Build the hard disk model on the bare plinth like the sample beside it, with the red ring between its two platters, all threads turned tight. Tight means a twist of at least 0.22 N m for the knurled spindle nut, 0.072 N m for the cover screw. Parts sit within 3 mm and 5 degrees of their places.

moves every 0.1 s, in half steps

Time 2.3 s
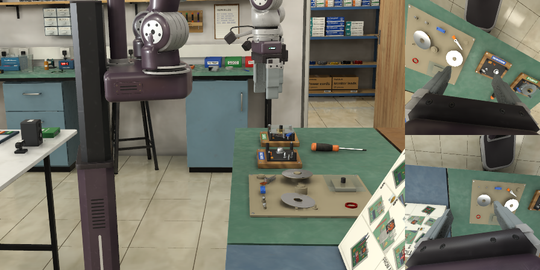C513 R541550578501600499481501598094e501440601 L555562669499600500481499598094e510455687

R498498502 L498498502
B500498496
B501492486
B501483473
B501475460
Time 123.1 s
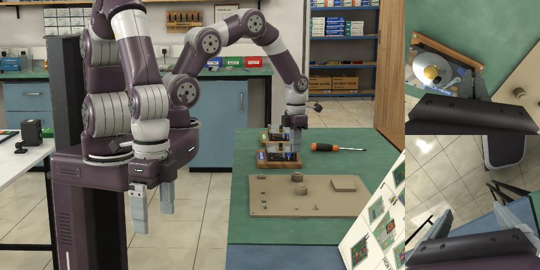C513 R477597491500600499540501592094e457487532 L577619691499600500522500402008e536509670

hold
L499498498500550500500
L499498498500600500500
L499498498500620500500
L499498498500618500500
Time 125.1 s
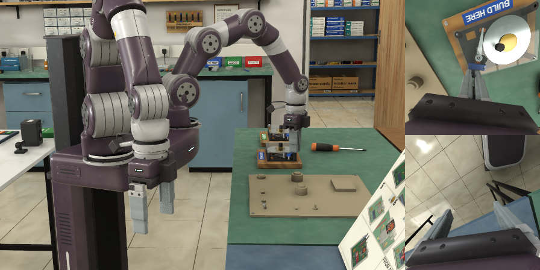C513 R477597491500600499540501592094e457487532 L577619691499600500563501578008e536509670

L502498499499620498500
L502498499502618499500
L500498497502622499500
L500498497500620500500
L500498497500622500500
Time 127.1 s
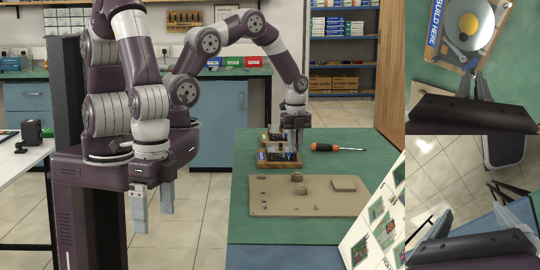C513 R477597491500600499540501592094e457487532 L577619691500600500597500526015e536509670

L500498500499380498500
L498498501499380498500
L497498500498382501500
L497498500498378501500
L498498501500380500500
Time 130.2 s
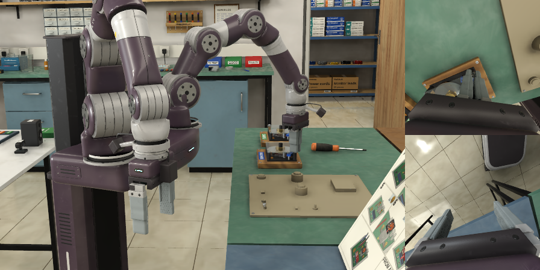C513 R477597491500600499540501592094e457487532 L577619691500600500428500430008e536509670

L498498501500622500500
L500498500500620500500
L500498500500620500500
L500498500500622500500
L501498502502620499500
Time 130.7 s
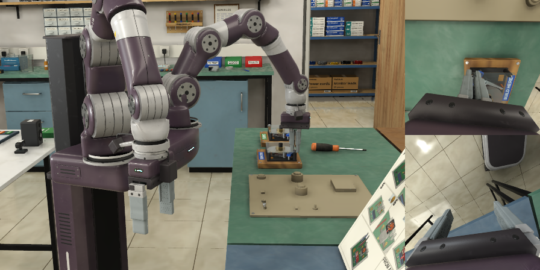C513 R477597491500600499540501592094e457487532 L577619691499600500406500534008e536509670

L501498502502620499500
L501498502500618500500
L503498500500618500500
L503498500502622499500
L502498499502622499500
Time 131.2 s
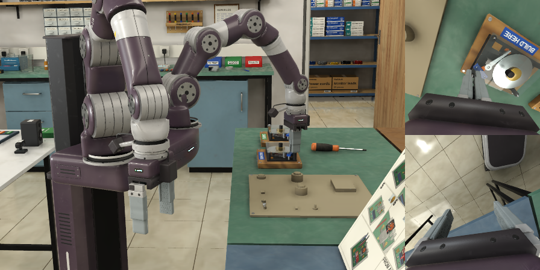C513 R477597491500600499540501592094e457487532 L577619691499600500489500599008e536509671

L502498499502620499500
L502498499500620500500
L502498499500622500500
L502498499500622500500
L500498497499620498500
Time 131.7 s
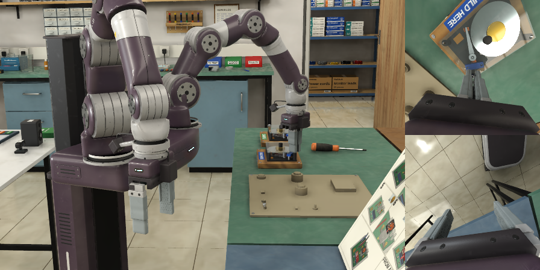C513 R477597491500600499540501592094e457487532 L577619691499600500578501562008e536510670

L500498497499620498500
L500498497500620500500
L500498497502620499500
L500498497500620500500
L500498497500612500500
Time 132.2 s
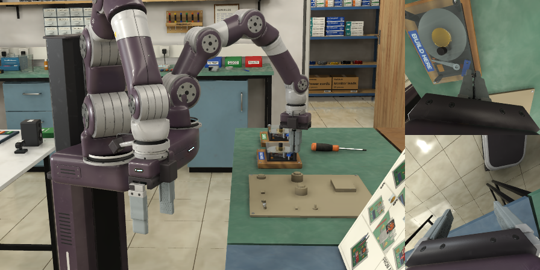C513 R477597491500600499540501592094e457487532 L577619691499600500585501447008e536510670

L500498497499572498500
L499498498499526498500
hold
hold
L499498498500500500510
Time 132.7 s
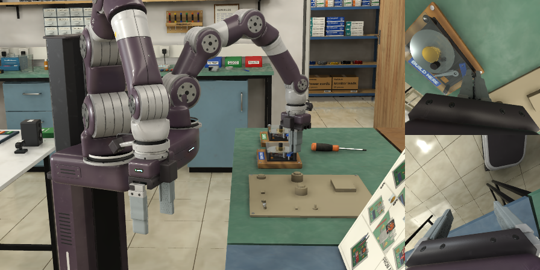C513 R477597491500600499540501592094e457487532 L577619691500600500564500423008e536509670

L499498498500500500507
hold
hold
L497498500500490500500
L497498500500450500500
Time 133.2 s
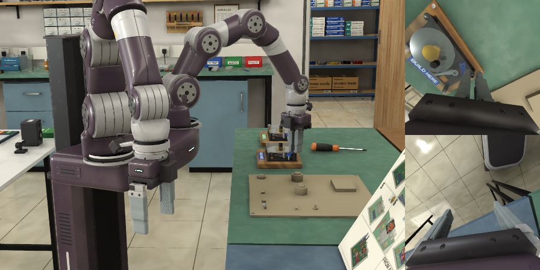C513 R477597491500600499540501592094e457487532 L577619691499600500566501425015e536509670

L499498498499406498500
L500498500499384498500
L498498501500382500500
L497498500500378500500
L497498500500380500500
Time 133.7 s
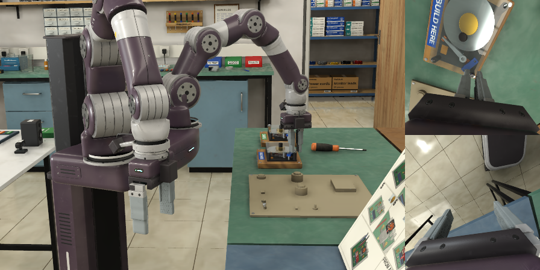C513 R477597491500600499540501592094e457487532 L577619691500600500597500526015e536509670

L497498500500380500500
L500498500500380500500
L500498500499380498500
L497498500499378498500
L497498500500378500500
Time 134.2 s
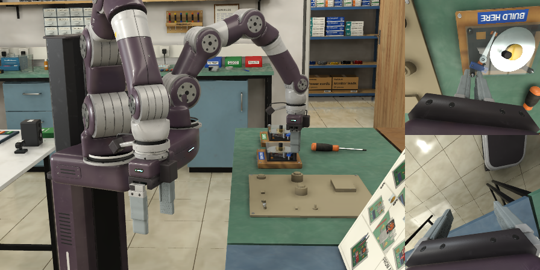C513 R477597491500600499540501592094e457487532 L577619691500600500519500598015e536509670

L497498500500380500500
L498498501499382498500
L498498501499378498500
L499498498499380498500
L499498498500378500500
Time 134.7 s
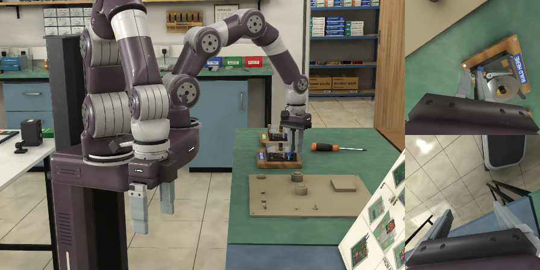C513 R477597491500600499540501592094e457487532 L577619691500600500420500560015e536509670

L497498500500380500500
L498498501499380498500
L498498501499380498500
L497498500499380498500
L499498498500380500500
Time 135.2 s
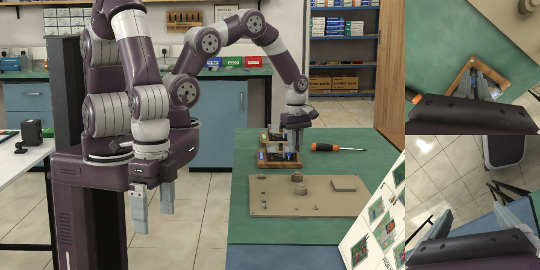C513 R477597491500600499540501592094e457487532 L577619691500600500411500455015e536509670

L499498498500380500500
L498498501499380498500
L498498501499380498500
L497498500500380500500
L499498498500388500485
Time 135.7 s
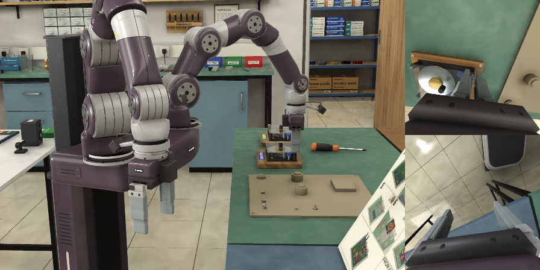C513 R477597491500600499540501592094e457487532 L577619691499600500501500400015e536510670

L499498498500430500500
L498498501500474500500
hold
hold
hold
L499498498500550500500
